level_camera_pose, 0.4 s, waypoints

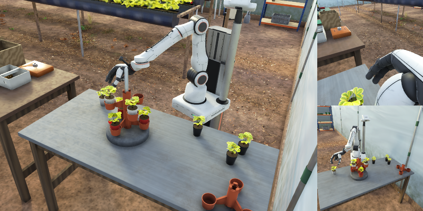R -281 812 1544, -57 80 -20, -34 0 94, 79, tips 21 16 177, 34 116 178, 9 117 178, -14 57 94, -30 56 84. Base. Camera 967, 2 53 85, 100 -4 0
R430703636443580480466500594079t500500500i500500500m500500500r500500500l500500500 B500500500

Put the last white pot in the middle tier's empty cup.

R425713634444580480467500594078t500502500i500499500m500499500r500500499
